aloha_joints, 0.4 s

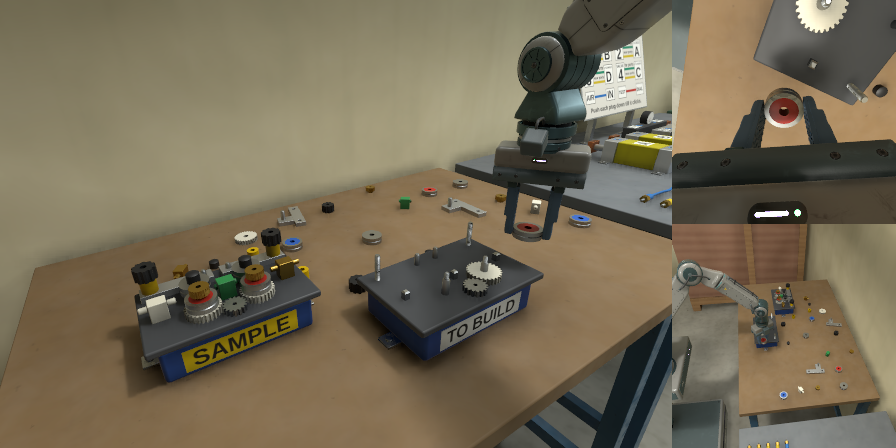R joints -38 43 -31 98 28 48 54, 573 153 106, 0 0 -100, 86 51 0, 39. Torso joints 532. Base. Camera 269 639 359, 80 -43 -42, -49 -87 -5
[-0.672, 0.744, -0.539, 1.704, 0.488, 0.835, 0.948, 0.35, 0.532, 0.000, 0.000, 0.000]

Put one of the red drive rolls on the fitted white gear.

[-0.826, 0.770, -0.567, 1.600, 0.492, 0.921, 1.116, 0.00, 0.534, 0.000, 0.000, 0.000]
